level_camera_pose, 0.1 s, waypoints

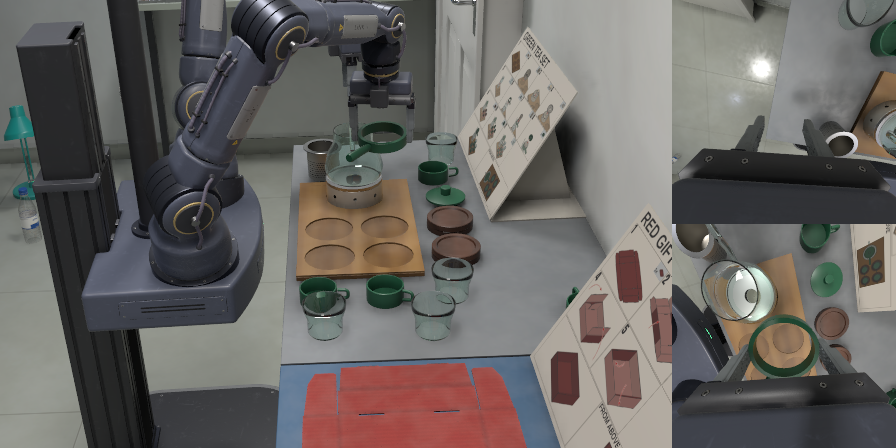R 64 682 1614, 1 100 9, 99 0 -15, 92. L 6 719 1989, 0 100 0, 14 0 -99, 55. Base. Camera 871, -2 48 88, 100 3 0
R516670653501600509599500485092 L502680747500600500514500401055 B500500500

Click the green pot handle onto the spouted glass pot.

R507666669496599511596500528083 L502680747500600500515500401055 B500501500
